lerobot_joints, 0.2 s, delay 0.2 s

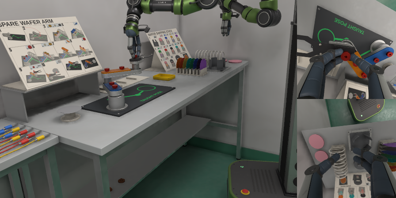R joints 40 -14 131 -38 -99 -121, 262 -462 230, 0 0 -100, 37 93 0, 31, tips 0 -25 145, 12 24 146, -12 24 147. L joints -3 41 53 -39 -93 -94, 704 258 209, -1 -1 -100, 6 100 -1, 16, tips 0 17 145, 12 -17 147, -12 -15 146. Torso joints 816. Base. Camera 299 1546 403, 25 -92 -30, -97 -24 -6
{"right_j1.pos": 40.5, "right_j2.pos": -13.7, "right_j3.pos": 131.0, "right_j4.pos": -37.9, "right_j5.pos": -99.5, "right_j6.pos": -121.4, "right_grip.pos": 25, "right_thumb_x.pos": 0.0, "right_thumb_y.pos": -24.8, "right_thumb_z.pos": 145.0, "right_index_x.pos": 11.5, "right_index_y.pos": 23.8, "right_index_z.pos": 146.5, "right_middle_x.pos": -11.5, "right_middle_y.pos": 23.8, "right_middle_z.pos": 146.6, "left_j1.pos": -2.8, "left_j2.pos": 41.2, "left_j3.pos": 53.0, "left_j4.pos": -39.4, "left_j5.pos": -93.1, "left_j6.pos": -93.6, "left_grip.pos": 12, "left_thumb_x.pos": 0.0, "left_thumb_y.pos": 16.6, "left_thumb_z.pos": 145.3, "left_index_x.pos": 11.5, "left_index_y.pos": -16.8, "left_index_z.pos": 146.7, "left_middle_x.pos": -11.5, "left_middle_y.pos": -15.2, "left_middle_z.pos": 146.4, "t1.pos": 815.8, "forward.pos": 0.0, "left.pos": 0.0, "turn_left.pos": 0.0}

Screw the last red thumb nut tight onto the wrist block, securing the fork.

{"right_j1.pos": 40.5, "right_j2.pos": -13.7, "right_j3.pos": 131.0, "right_j4.pos": -37.8, "right_j5.pos": -99.5, "right_j6.pos": -121.3, "right_grip.pos": 25, "right_thumb_x.pos": 0.0, "right_thumb_y.pos": -24.9, "right_thumb_z.pos": 145.0, "right_index_x.pos": 11.5, "right_index_y.pos": 24.1, "right_index_z.pos": 146.9, "right_middle_x.pos": -11.5, "right_middle_y.pos": 23.6, "right_middle_z.pos": 146.9, "left_j1.pos": 0.1, "left_j2.pos": 29.8, "left_j3.pos": 72.6, "left_j4.pos": -20.4, "left_j5.pos": -67.8, "left_j6.pos": -148.3, "left_grip.pos": 1, "left_thumb_x.pos": 0.0, "left_thumb_y.pos": 6.4, "left_thumb_z.pos": 141.1, "left_index_x.pos": 11.5, "left_index_y.pos": -8.3, "left_index_z.pos": 144.0, "left_middle_x.pos": -11.5, "left_middle_y.pos": -7.7, "left_middle_z.pos": 143.8, "t1.pos": 815.9, "forward.pos": 0.1, "left.pos": 0.1, "turn_left.pos": 0.0}
